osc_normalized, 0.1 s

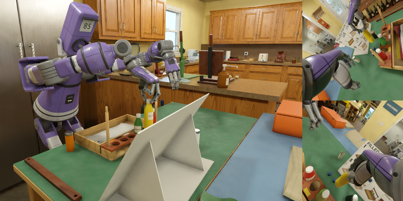R 691 -19 218, 0 0 -100, 94 35 0, 12, tips 15 30 124, 23 58 126, 6 58 125, -10 43 56. L 651 226 235, 15 15 -98, -71 70 0, 54, tips 15 -12 124, 24 -81 126, 7 -82 125, -10 -41 66. Base. Camera 1182 -631 424, -60 76 -26, 78 62 1

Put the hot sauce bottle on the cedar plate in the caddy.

[-0.022, 0.066, -0.028, 0.005, 0.000, -0.005, 0.99, 0.000, 0.000, 0.000, 0.000, 0.000, 0.000, 0.000, 0.000, 0.000, 0.000, 0.000, 0.000, 0.000, 0.000, 0.000, 0.000, 0.000, 0.000, -0.12, 0.000, 0.000, 0.000, 0.000, 0.000, 0.000, 0.000, 0.000, 0.000, 0.000, 0.000, 0.000, 0.000, 0.000, 0.000]
